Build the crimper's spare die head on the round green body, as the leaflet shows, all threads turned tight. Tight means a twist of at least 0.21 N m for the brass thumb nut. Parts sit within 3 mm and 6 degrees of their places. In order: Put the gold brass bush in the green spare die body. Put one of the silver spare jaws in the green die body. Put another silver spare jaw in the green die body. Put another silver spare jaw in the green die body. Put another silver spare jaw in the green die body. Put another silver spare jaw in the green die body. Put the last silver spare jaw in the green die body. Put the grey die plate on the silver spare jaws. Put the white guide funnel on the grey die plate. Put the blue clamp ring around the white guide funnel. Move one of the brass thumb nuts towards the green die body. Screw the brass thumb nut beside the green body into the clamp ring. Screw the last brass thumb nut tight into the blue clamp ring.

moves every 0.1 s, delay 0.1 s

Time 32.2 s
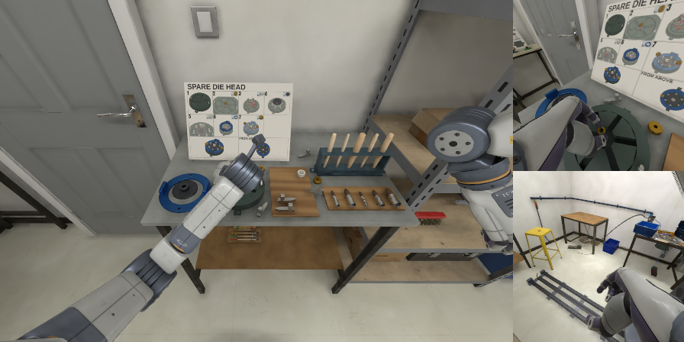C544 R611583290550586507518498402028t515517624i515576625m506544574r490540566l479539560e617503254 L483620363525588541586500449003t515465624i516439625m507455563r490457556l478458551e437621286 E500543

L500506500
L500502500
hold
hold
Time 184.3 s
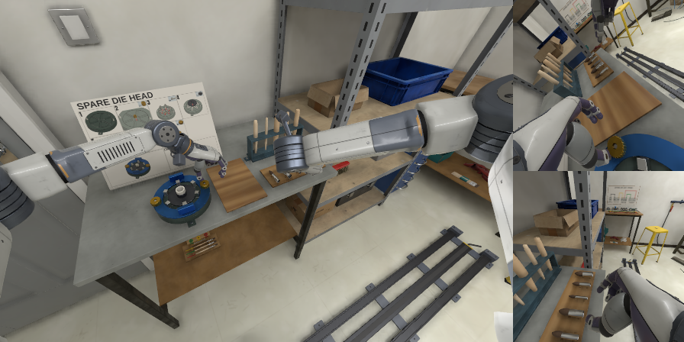C544 R533605365483582555596500529028t515517624i515577625m506544574r490540566l479539559e588535306 L462621368500600500411500454053t510489624i524422625m507422625r490459566l478461559e388565296 E500543

L517500486t502495500
L504500478t504498500
L490500478t504500501
L483500483t504503501
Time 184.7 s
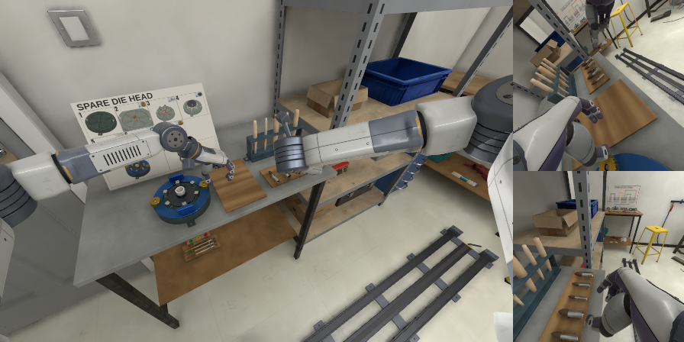C544 R533605365483582555596500530028t515517624i515577625m506544574r490540566l479539559e587535306 L467621363500600500411500455044t512480624i524422625m507422625r490459566l478461559e389564297 E500543

L480501495
L480501507t499510501
L484501517t496510500
L489502523t492508500e508499508
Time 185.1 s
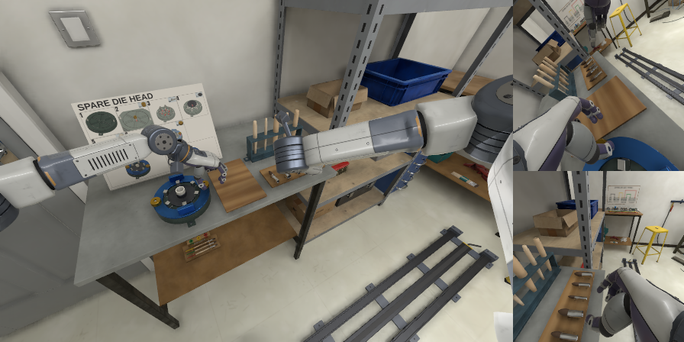C543 R533604366483582555596500530028t515517624i515577625m506544574r490540566l479539559e587535307 L461621361500600500411500454047t524484625i524422625m507422625r490459566l478461559e384564293 E500543

L499501523t490503500
L512500519t490495500
L523500508t494492499
L527499497t498491499
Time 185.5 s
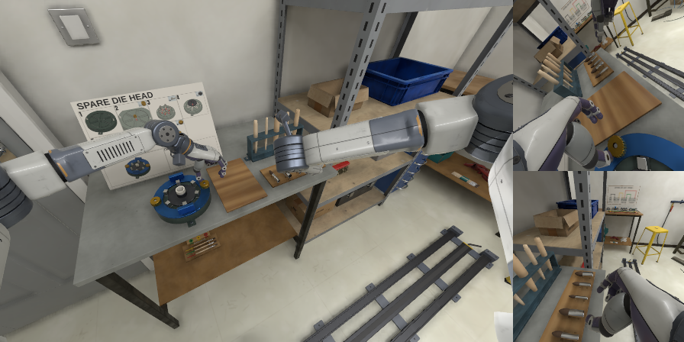C544 R533604365483582555596500529028t515517624i515577625m506544574r490540566l479539559e588534306 L462621368500600500411500454056t511493624i524422625m507422625r490459566l478461559e388563296 E500543

L518499486t501492500
L505500478t504495500
L490500479t504499501
L483500484t504502501
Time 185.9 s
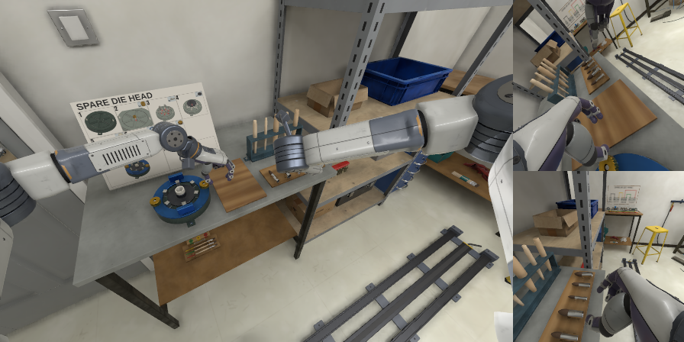C543 R533604365483582555596500530028t515517624i515577625m506544574r490540566l479539559e587534306 L468621362500600500411500455044t512481624i524422625m507422625r490459566l478461559e388563297 E500543

L480501495t504507501
L480501506t500512501
L483501517t497512501
L488501523t492511500e507500506
